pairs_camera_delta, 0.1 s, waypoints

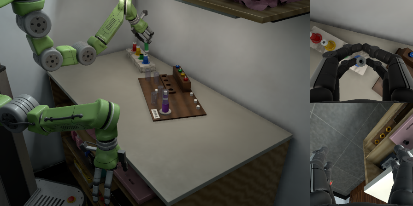R -136 249 988, 1 86 51, 28 -49 83, 126, tips 18 -74 147, 18 74 147, -18 74 147, -18 -74 147. L -39 -352 1730, 42 47 78, 73 34 -59, 0, tips 18 8 143, 18 -5 142, -18 -16 146, -18 17 146. Base. Camera 1556, -1 -86 -51

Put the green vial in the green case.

R: position x=+0 y=+0 z=-1 rotation rx=+0.0 ry=+0.0 rz=-0.1 | L: position x=-30 y=-20 z=+35 rotation rx=+0.3 ry=-0.5 rz=-0.1 grip=+2 thumb thumb_x=+0 thumb_y=+4 thumb_z=+2 index index_x=+0 index_y=-6 index_z=+2 middle middle_x=+0 middle_y=+5 middle_z=-2 ring ring_x=+0 ring_y=-5 ring_z=-2 | base forward=+0 left=+0 turn_left=+0.0
